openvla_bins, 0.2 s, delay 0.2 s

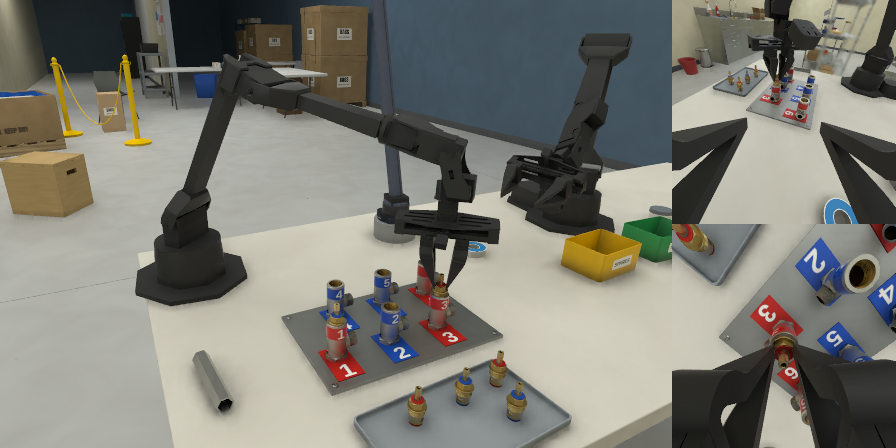R 164 87 720, 0 93 38, -96 -10 26, 16. L 348 -47 872, -71 57 -42, -67 -33 67, 66. Camera 440, 0 -93 -37

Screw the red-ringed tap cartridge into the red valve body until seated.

128 128 128 128 212 161 44 128 128 128 128 128 128 255
